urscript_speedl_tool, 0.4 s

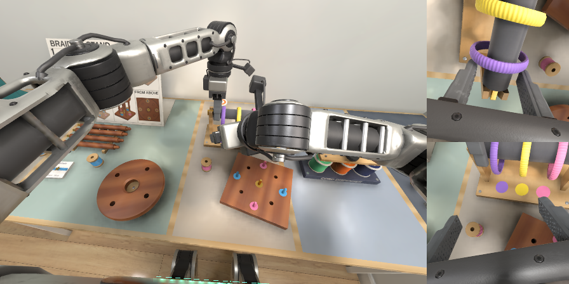R 53 298 279, -17 74 65, 97 0 26, 100. L 15 332 410, -2 99 -16, -11 -16 -98, 52. Base. Head 3 50. Camera 454, 0 76 64, 100 0 0

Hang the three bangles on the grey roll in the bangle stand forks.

speedl(in_tool([0.001, 0.029, 0.000, 0.03, 0.00, -0.03]), a=5) # right
rq_move(22) # right
speedl(in_tool([-0.001, 0.001, -0.036, 0.00, 0.00, 0.00]), a=5) # left
rq_move(135) # left
set_base([0.000, 0.000, 0.000])
set_head([0.00, 0.00])
